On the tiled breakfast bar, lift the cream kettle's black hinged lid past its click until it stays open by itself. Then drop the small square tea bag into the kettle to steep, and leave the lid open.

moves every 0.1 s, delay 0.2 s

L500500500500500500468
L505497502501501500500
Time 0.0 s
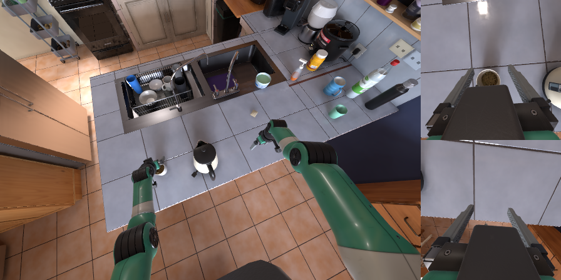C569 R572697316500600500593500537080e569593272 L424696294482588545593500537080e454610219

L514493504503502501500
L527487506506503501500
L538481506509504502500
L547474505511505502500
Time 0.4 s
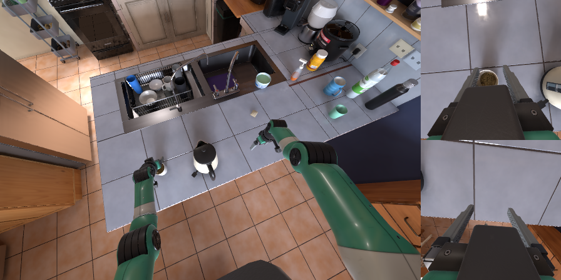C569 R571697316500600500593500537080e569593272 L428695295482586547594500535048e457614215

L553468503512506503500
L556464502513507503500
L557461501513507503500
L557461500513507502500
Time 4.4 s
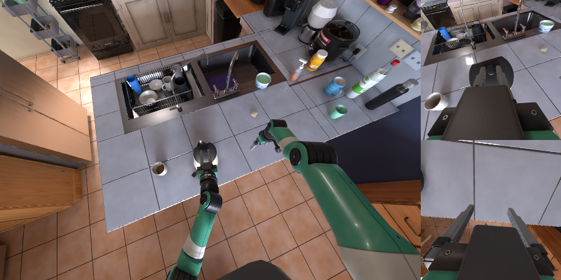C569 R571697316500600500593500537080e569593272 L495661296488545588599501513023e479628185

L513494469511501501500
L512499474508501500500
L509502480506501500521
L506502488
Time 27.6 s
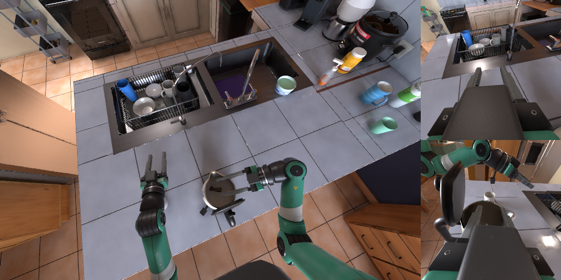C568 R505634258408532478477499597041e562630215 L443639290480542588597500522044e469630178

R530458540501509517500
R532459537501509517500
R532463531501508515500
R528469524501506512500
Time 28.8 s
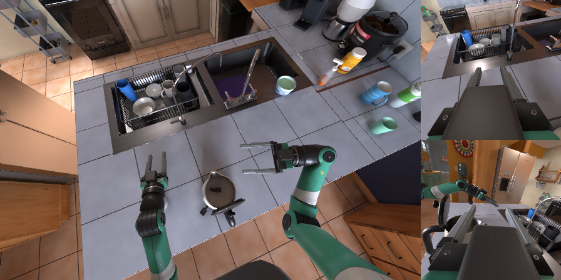C568 R522611279400502495495493600071e568627228 L443639290480542588597500522044e469630178

hold
hold
hold
hold
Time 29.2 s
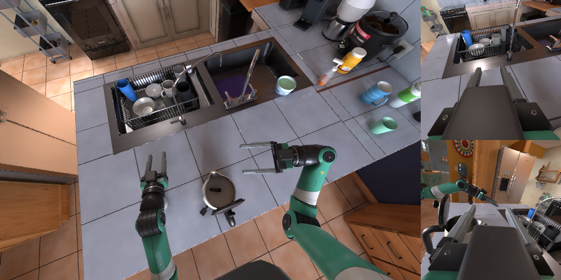C568 R522611279400502495495493600071e568627228 L443639290480542588597500522044e469630178

hold
hold
hold
hold
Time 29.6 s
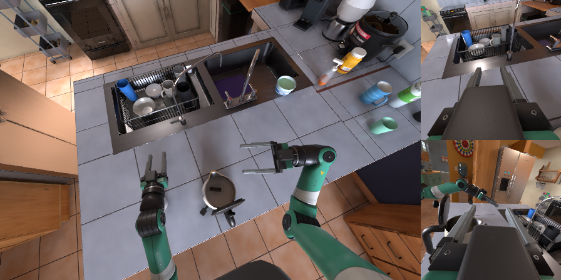C568 R522611279400502495495493600071e568627228 L443639290480542588597500522044e469630178

hold
hold
hold
hold
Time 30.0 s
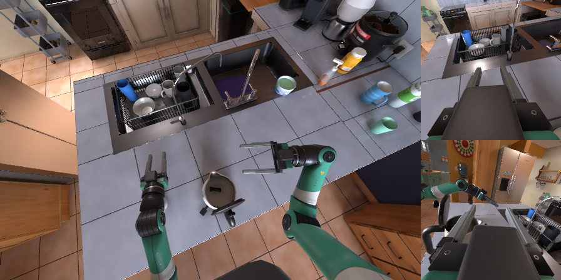C568 R522611279400502495495493600071e568627228 L443639290480542588597500522044e469630178

done
